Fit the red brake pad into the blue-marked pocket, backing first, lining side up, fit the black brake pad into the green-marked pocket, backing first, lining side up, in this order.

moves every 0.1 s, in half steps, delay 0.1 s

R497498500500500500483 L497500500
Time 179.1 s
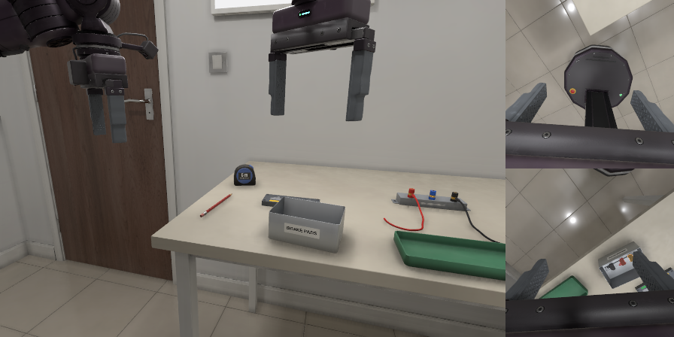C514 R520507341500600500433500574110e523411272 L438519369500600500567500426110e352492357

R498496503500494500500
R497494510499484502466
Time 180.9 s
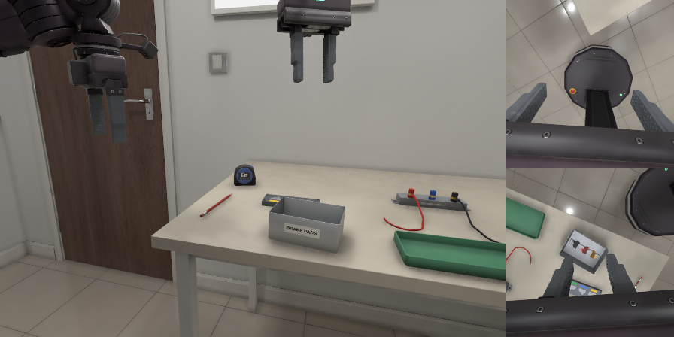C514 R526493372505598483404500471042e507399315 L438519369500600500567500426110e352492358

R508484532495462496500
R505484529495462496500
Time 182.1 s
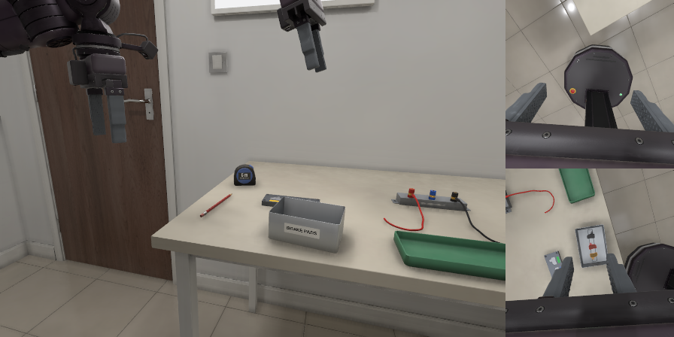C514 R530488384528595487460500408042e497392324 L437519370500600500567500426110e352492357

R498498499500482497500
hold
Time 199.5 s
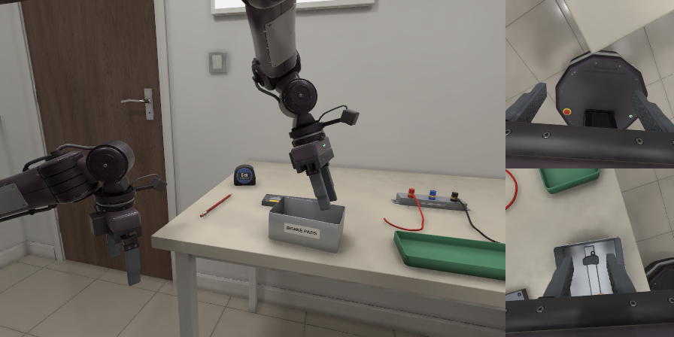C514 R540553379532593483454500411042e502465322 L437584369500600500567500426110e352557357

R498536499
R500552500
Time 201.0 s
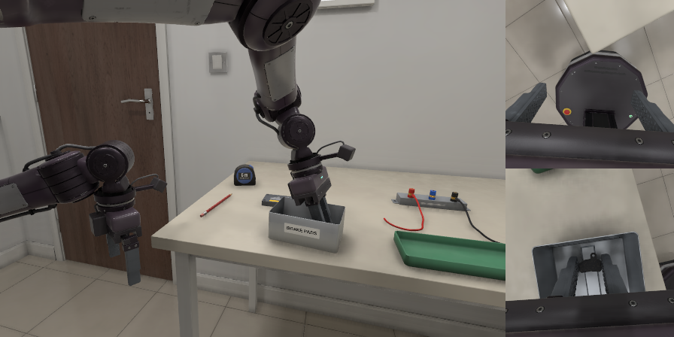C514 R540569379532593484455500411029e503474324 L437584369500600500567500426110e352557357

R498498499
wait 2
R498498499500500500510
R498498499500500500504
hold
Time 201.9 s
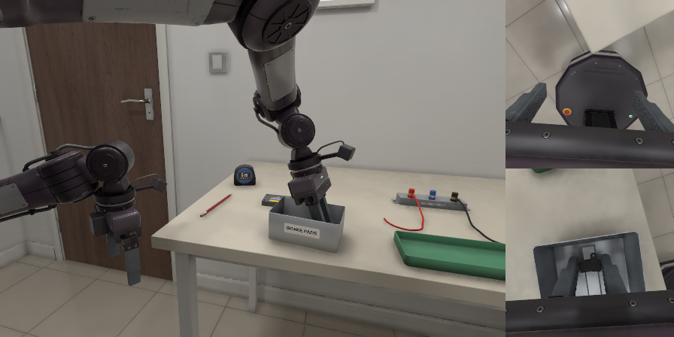C514 R540569380532593484455500411029e503475325 L437584369500600500567500426110e352557357

hold
hold
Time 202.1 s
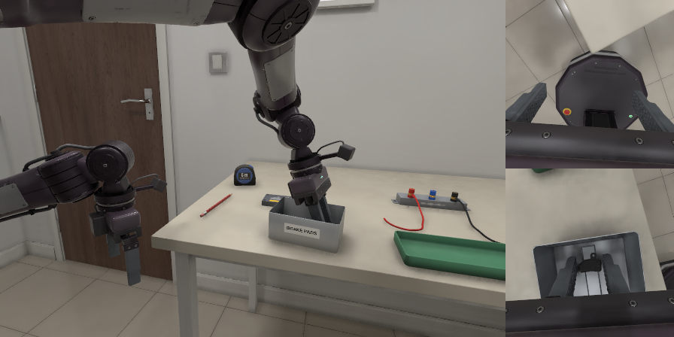C514 R540569380532593484455500411033e503475325 L437584369500600500567500426110e352557357

hold
hold
R500496497500500500482
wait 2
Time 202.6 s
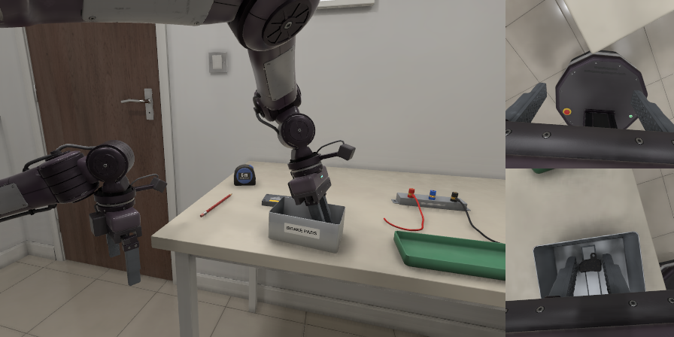C514 R540568379532593483455500411033e503474325 L437584369500600500567500426110e352557357

hold
hold
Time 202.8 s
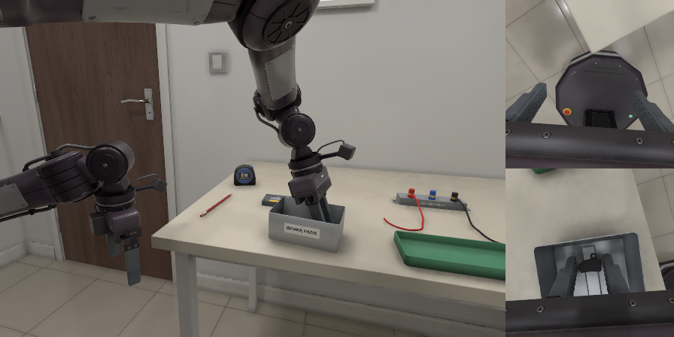C514 R540568379532593483455500411027e503474325 L437584369500600500567500426110e352557357

hold
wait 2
R497482498
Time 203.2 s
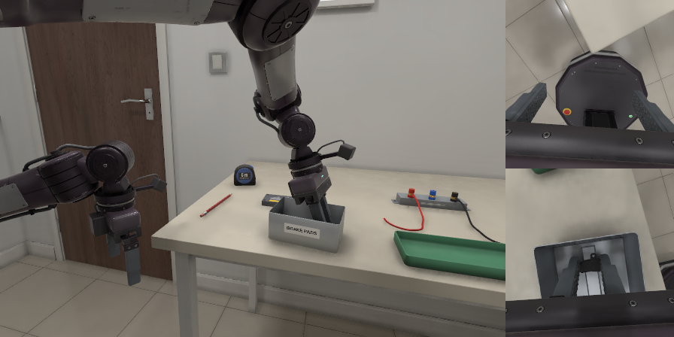C514 R540568379532593483455500411026e503474325 L437584369500600500567500426110e352557357

R497462498
R498436499500490500500
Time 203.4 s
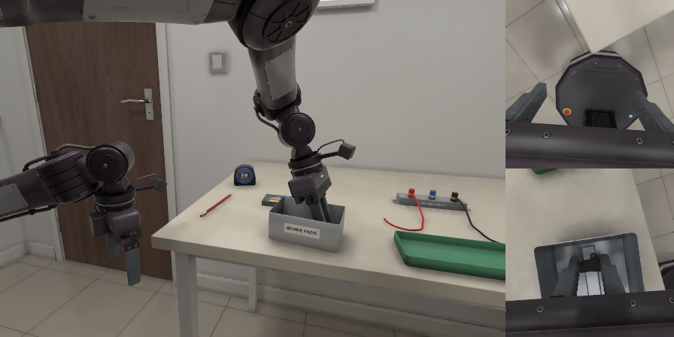C514 R540566380532593484455500411026e503472324 L438584370500600500567500426110e352557357

R500424500500478500500e502446481
R501438506500470500500
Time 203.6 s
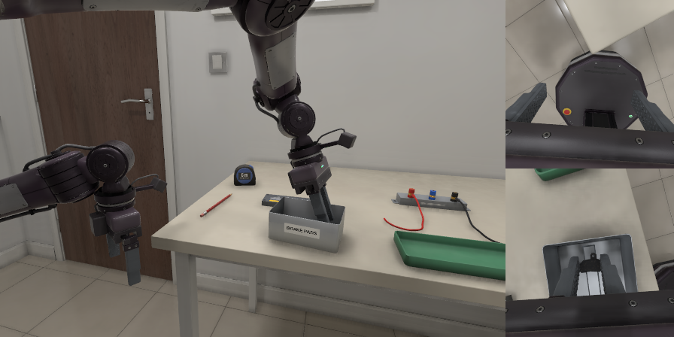C514 R540558380533593485460500408026e503466321 L437584370500600500567500426110e352557357

R499464512500466500500
R500484523500464500500
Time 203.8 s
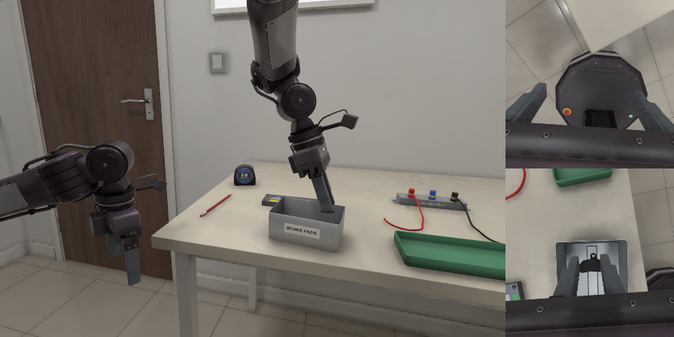C514 R540553380535593489471500404026e504462319 L437584369500600500567500426110e352557357

R500494533500464500500
R497498539500464500500
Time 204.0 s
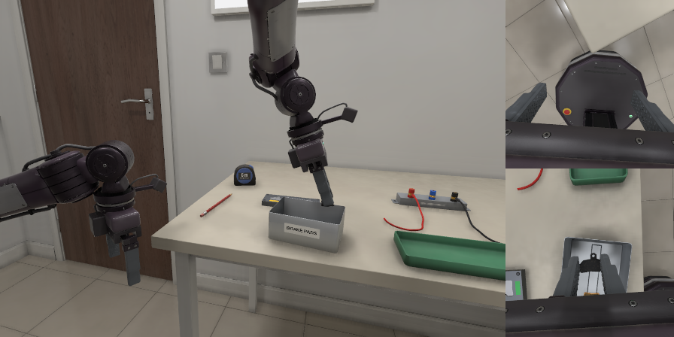C514 R540551384536593494485500401026e503461319 L437584369500600500567500426110e352557357

R498498542501464498500
R498498542501464498500
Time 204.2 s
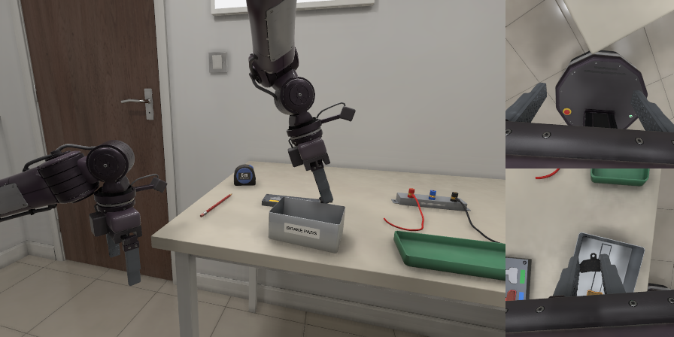C514 R540552388536593499499499400026e503461320 L437584370500600500567500426110e352557357

R499498543500464500500
R498498544502464501500e497518510
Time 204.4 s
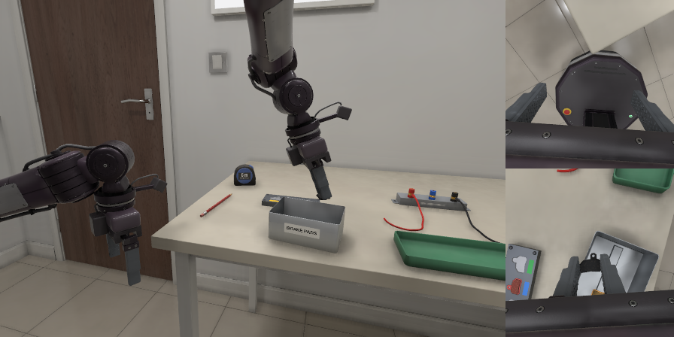C514 R540551393536593504512499401026e502462322 L437584369500600500567500426110e352557357

R497498543502464501500e501524508
R498498542501464498500e500524510
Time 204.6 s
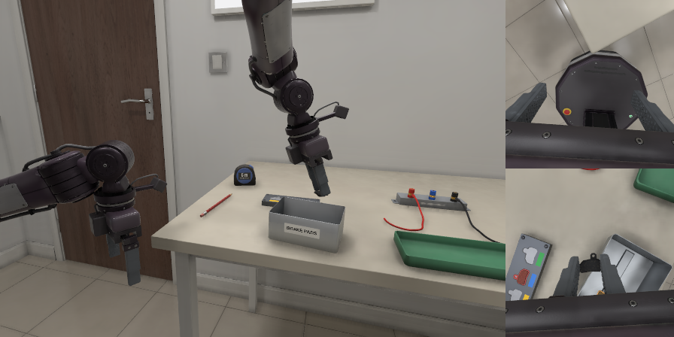C514 R540552398535593509526500403026e502464322 L437584370500600500567500426110e352557357

R497498543501464498500
R496500540500464500500
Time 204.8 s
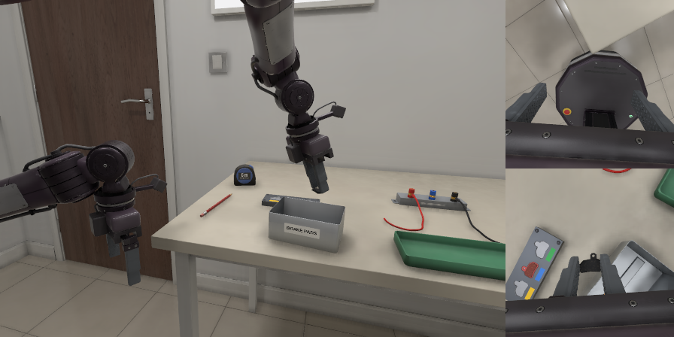C514 R540552403533593514539500408026e501466324 L437584369500600500567500426110e352557357

R497498543500464500500
R497498543501464498500
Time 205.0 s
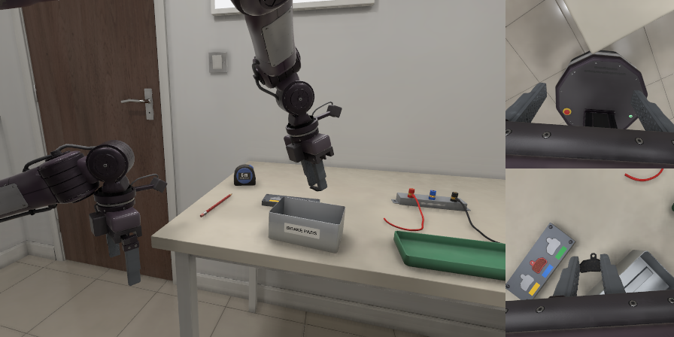C514 R539552408531593518552500414026e500467326 L437584369500600500567500426110e352557357

R495498542503464500500e491526518
R497498539502464501500
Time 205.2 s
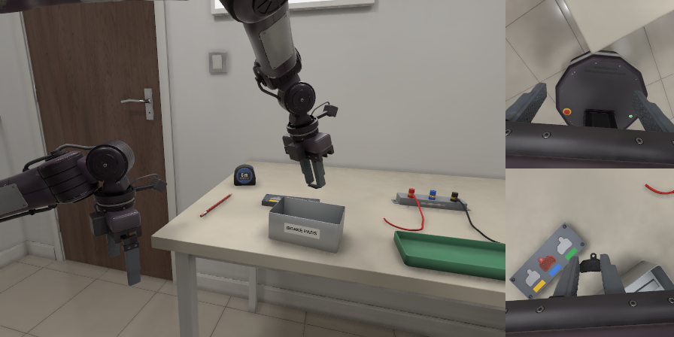C514 R539552413529593522563499422026e499469327 L437584370500600500567500426110e352557357

R497500539500464500500
R496508535501462498500e476536527
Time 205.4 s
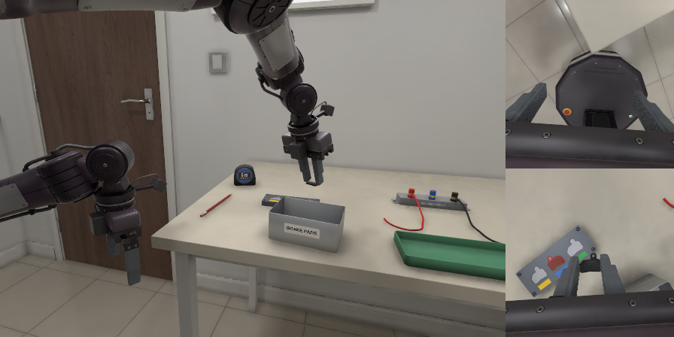C514 R539552417524593526573500432026e496472330 L438584369500600500567500426110e352557357

R493522528500464500500
R495534519500464500500
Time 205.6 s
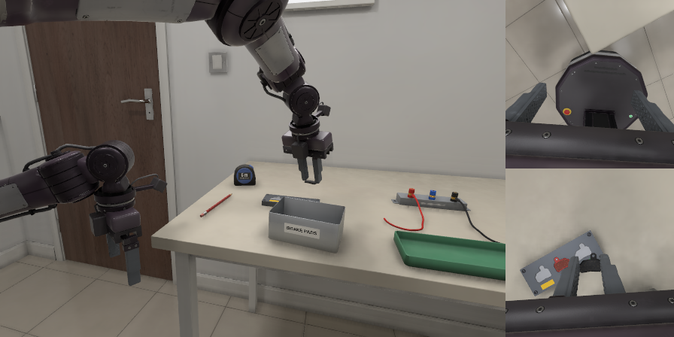C514 R539553421521593529582500443026e494476332 L437584370500600500567500426110e352557357

R496540515501464498500
R495536506503464500500
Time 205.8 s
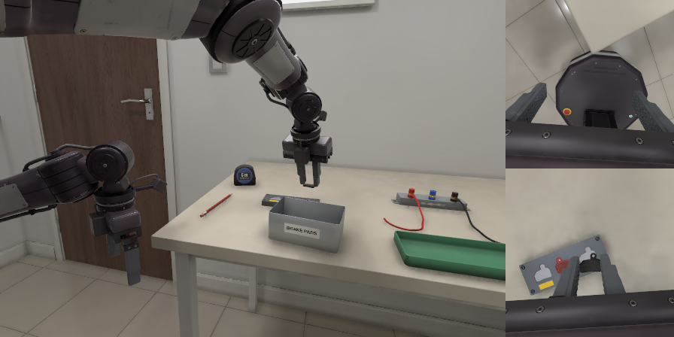C514 R538558424516593532589500455026e493480334 L437584370500600500567500426110e352557357

R494530501502466501500
R498518496500478500500
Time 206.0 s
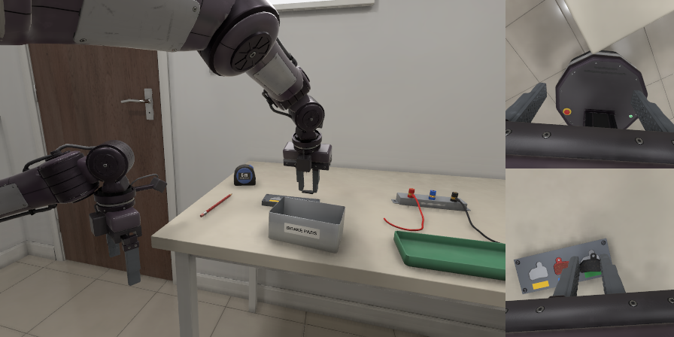C514 R538562425512593534595500467026e494482333 L437584370500600500567500426110e352557357

R497510498500490500500
R497502498
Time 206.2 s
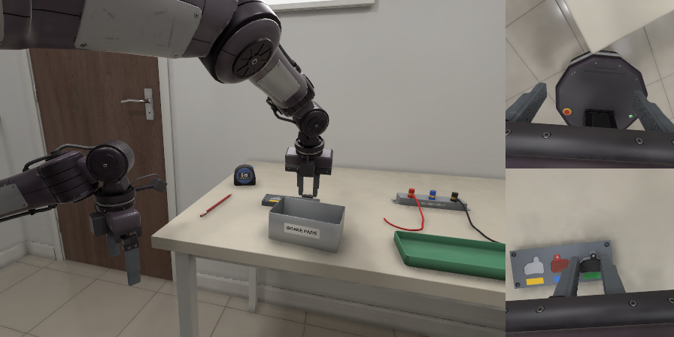C514 R538564425509593535597500474026e494483334 L437584369500600500567500426110e352557357

R498500496
hold
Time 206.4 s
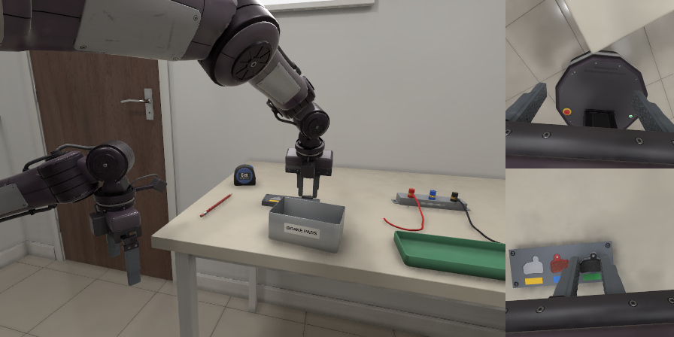C514 R537564425509593535597500475026e494483334 L437584370500600500567500426110e352557357

hold
hold
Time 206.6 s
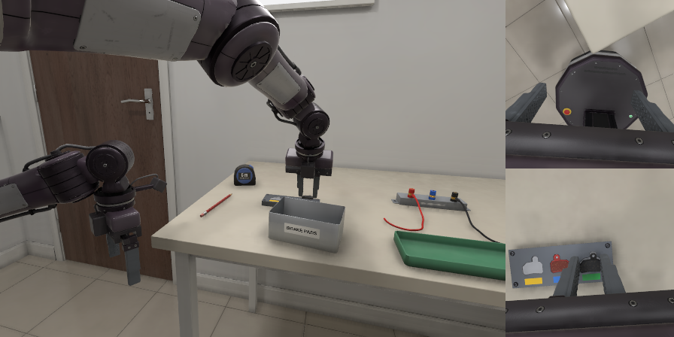C514 R538564425509593535597500474026e494483334 L437584370500600500567500426110e352557357

hold
R497498495
R498498493
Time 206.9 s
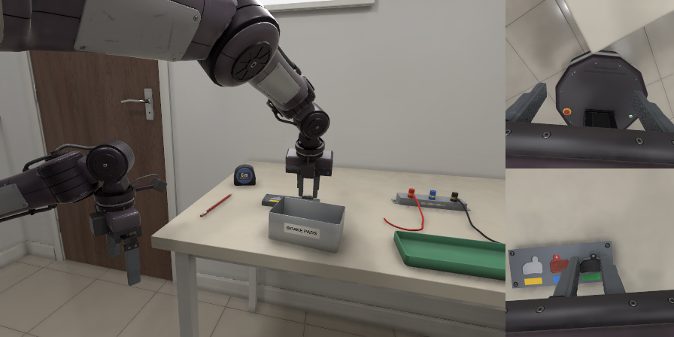C514 R538564425509593535597500474026e494483334 L437584370500600500567500426110e352557357

hold
R497498495
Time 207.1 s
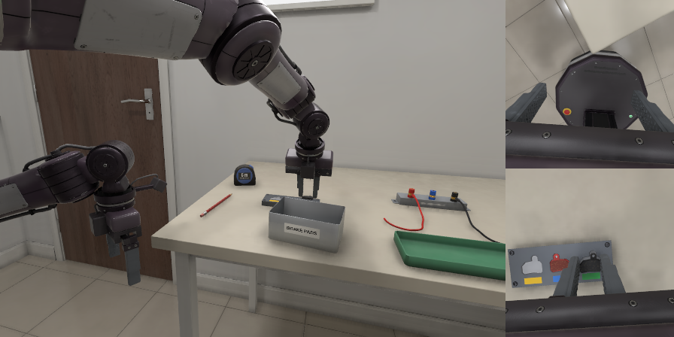C514 R538564425509593535597500474026e494483333 L437584370500600500567500426110e352557357

hold
hold
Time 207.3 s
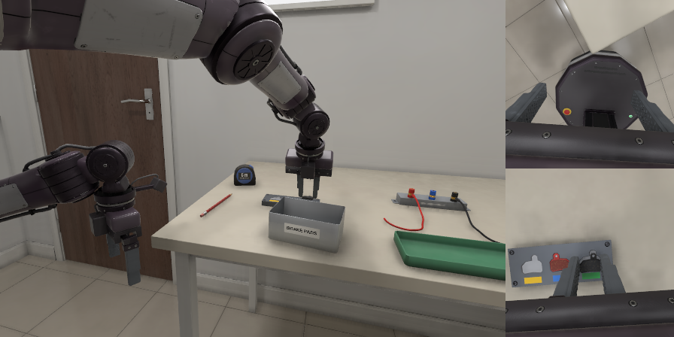C514 R538564425509593535597500474026e494483333 L437584370500600500567500426110e352557357

R498504499
R499508502500498500500
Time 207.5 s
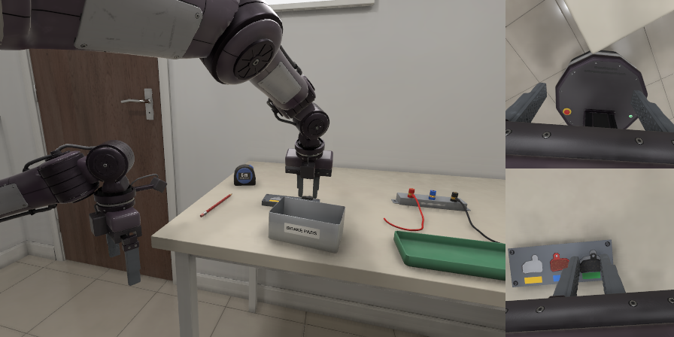C514 R538565425509593535597500474026e494483334 L437584369500600500567500426110e352557357

R497510500
R498506496
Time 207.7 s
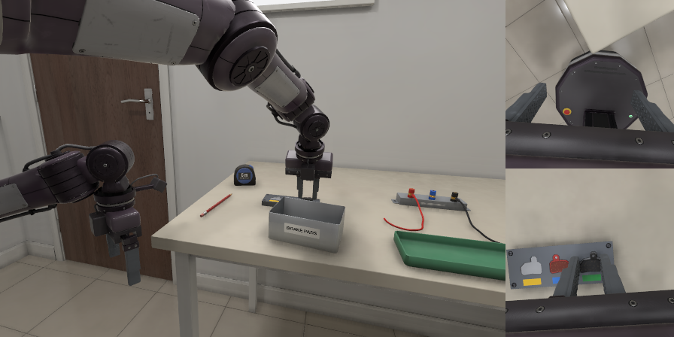C514 R538566425509593535597500475026e492485335 L437584370500600500567500426110e352557357

R498504496
R498502496
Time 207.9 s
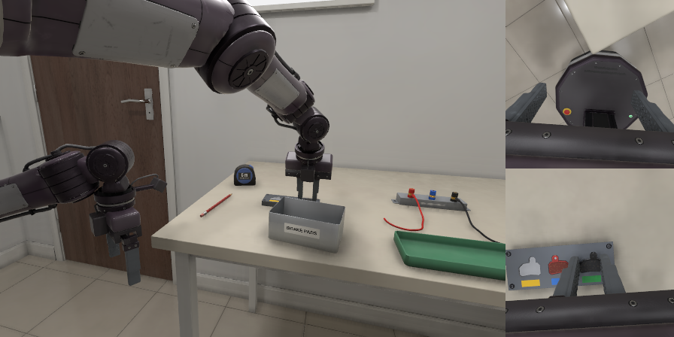C514 R538567425509593535597500475026e492486335 L437584370500600500567500426110e352557357

R495502496
R498502496
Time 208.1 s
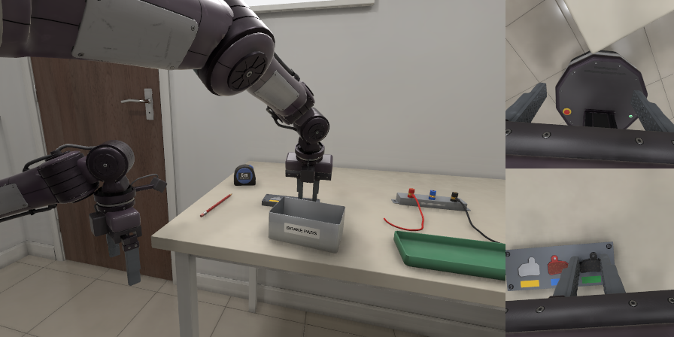C514 R538567425509593535597500475026e492486335 L437584370500600500567500426110e352557357

R498504496
R498504496
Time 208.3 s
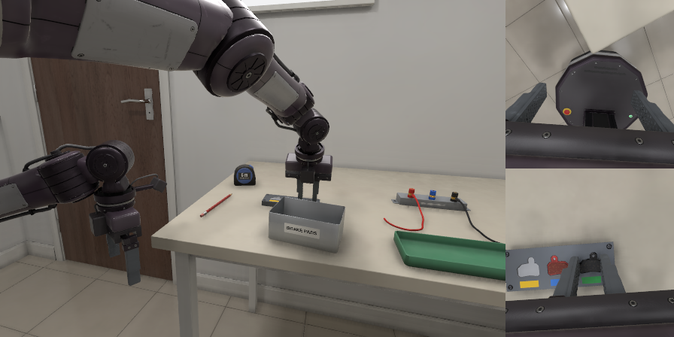C514 R538567425509593535597500475026e492487335 L437584370500600500567500426110e352557357

hold
hold
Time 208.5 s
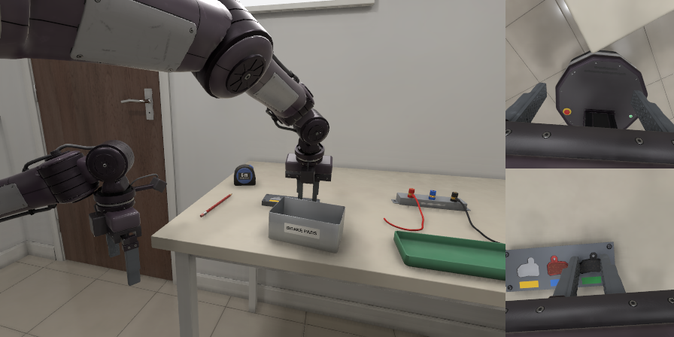C514 R538567425509593535597500475026e492487335 L437584369500600500567500426110e352557357

R497500495500500500510
R497498495500500500508
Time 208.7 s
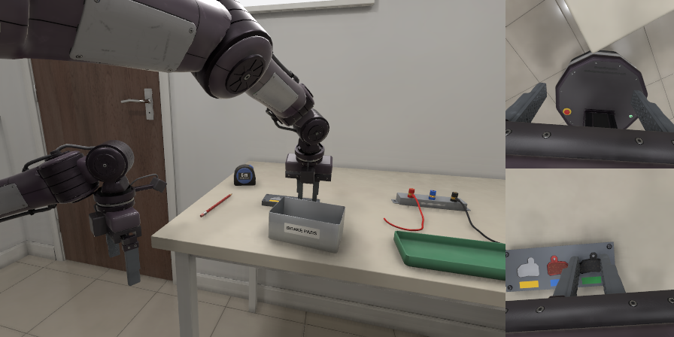C514 R538567425509593535597500475026e492487335 L437584369500600500567500426110e352557357

hold
hold
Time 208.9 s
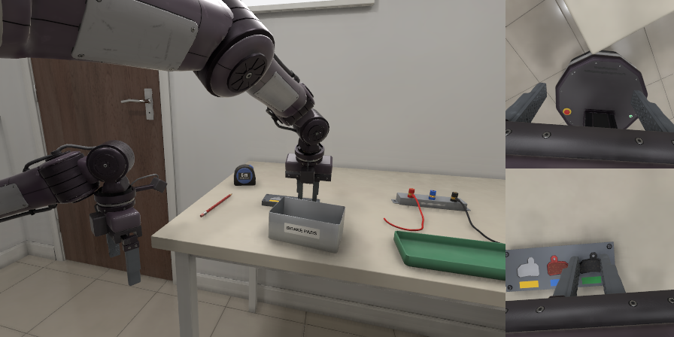C514 R538568425509593535597500475031e492486335 L437584370500600500567500426110e352557357

hold
hold
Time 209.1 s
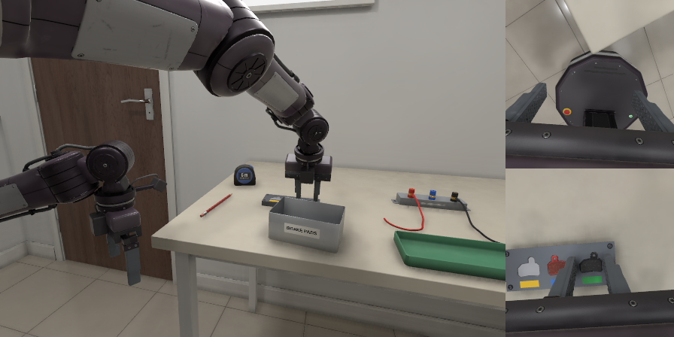C514 R538568425509593535597500475034e492486335 L437584370500600500567500426110e352557357

hold
hold
R498482496
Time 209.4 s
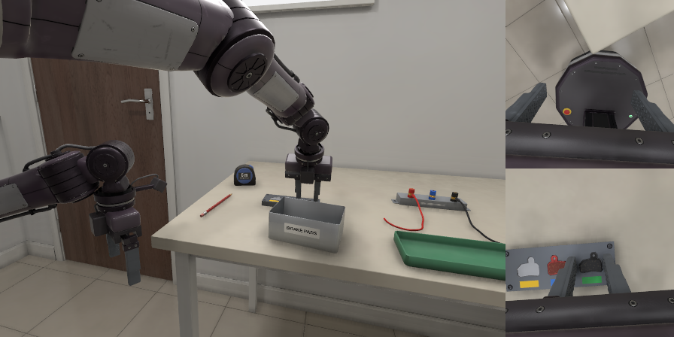C514 R538568425509593535597500475034e492486335 L437584370500600500567500426110e352557357

R498464496501500498526
R499438494
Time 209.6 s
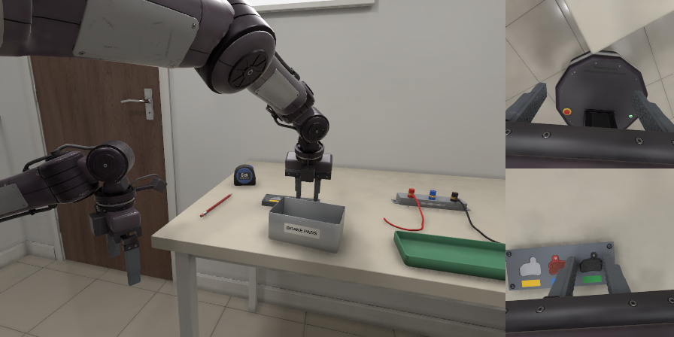C514 R537564426509593535597500475034e493483334 L437584370500600500567500426110e352557357

R499418494500500500500
R498406496
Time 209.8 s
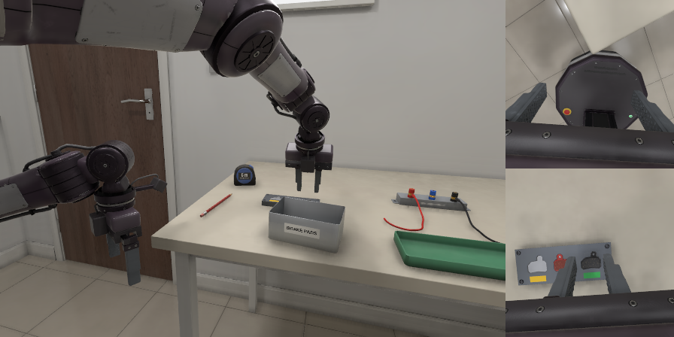C514 R538555425509593535597500475034e494477333 L437584369500600500567500426110e352557357

R497412495
R498432496
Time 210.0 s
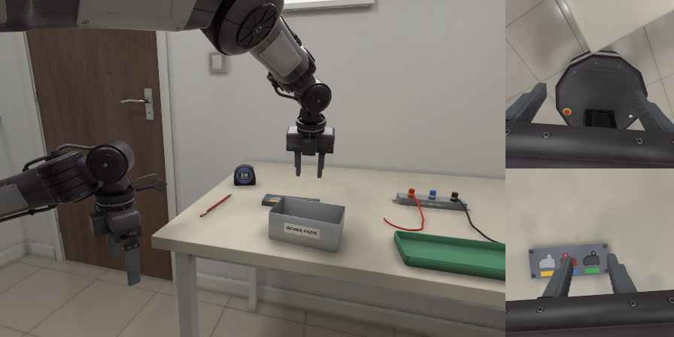C514 R538545425509593535597500475058e494472332 L437584369500600500567500426110e352557357

R498458496
R498480496
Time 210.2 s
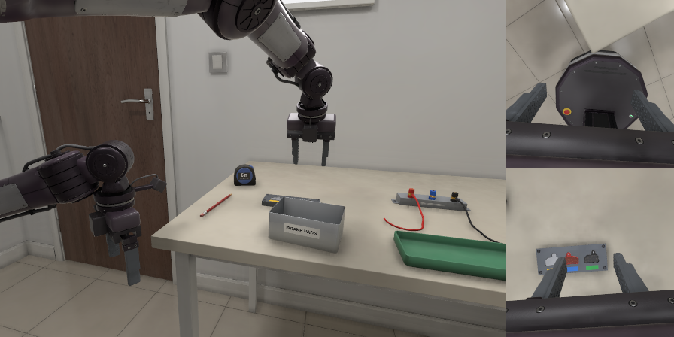C514 R538541425509593535597500475060e493470332 L437584369500600500567500426110e352557357

hold
hold
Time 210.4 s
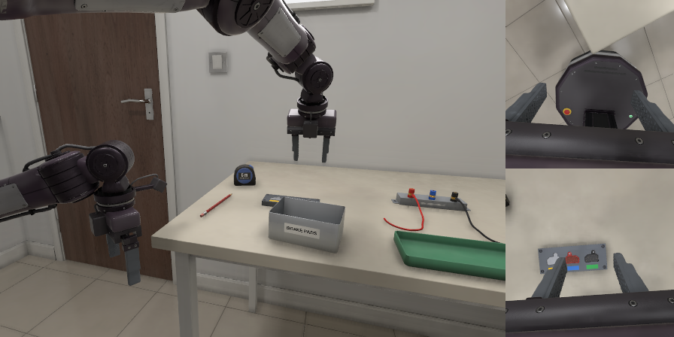C514 R538540425509593535597500475060e493469332 L437584370500600500567500426110e352557357

hold
hold
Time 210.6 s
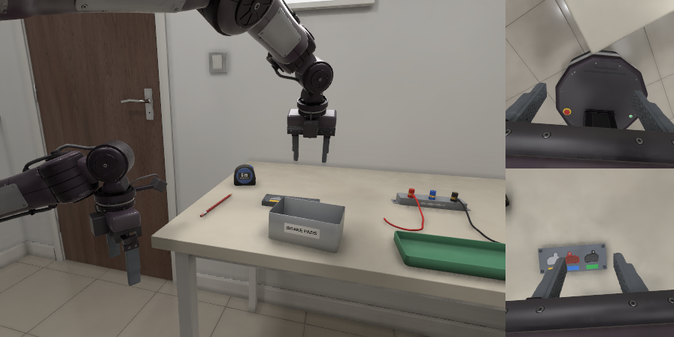C514 R538540425509593535597500475060e493469332 L437584370500600500567500426110e352557357

hold
hold
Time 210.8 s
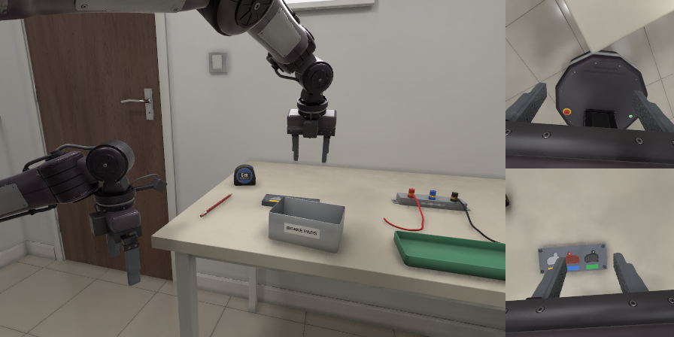C514 R538540425509593535597500475060e493469332 L437584370500600500567500426110e352557357

hold
hold
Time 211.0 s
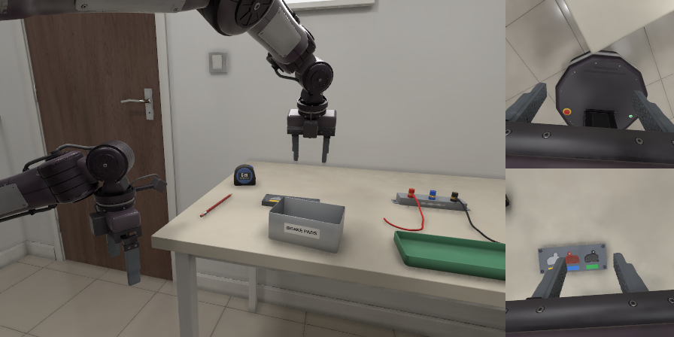C514 R538540425509593535597500475060e493469332 L437584370500600500567500426110e352557357

hold
hold
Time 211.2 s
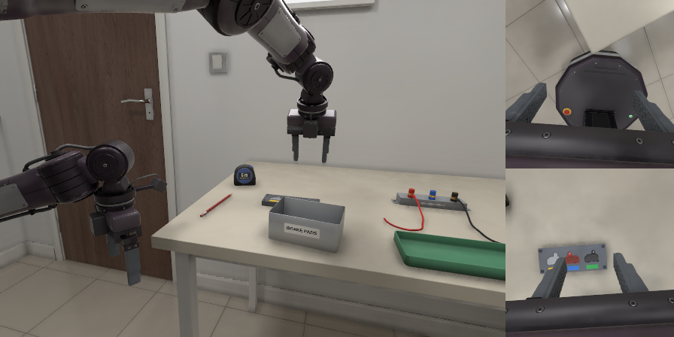C514 R538540425509593535597500475060e493469332 L437584370500600500567500426110e352557357

done
